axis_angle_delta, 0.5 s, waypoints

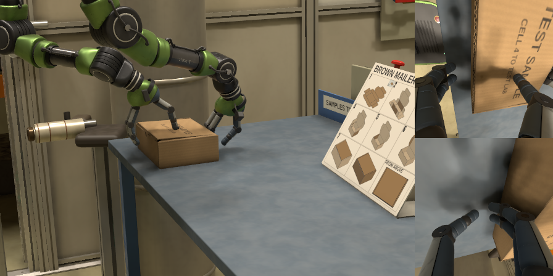R 579 -31 31, -21 27 -94, -98 -8 20, 17, tips 0 -17 145, 12 16 146, -12 17 147. L 383 -27 79, 22 -2 -97, 97 -6 22, 102, tips 0 63 145, 12 -57 146, -12 -57 147. Base. Camera -191 -1828 536, 37 90 -25, 92 -39 -4

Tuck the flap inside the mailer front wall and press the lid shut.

right position: 0.0 0.0 0.0; gripper: 1.7; thumb: 0.0 0.0 0.0; index: 0.0 0.0 0.0; middle: 0.0 0.0 0.0
left position: -0.1 0.1 -0.8; rotation: 0.13 0.99 0.02 0.4; gripper: 8.6; thumb: 0.0 -0.8 0.1; index: 0.0 0.0 0.0; middle: 0.0 0.0 0.0
base: 0.0 0.0 0.0
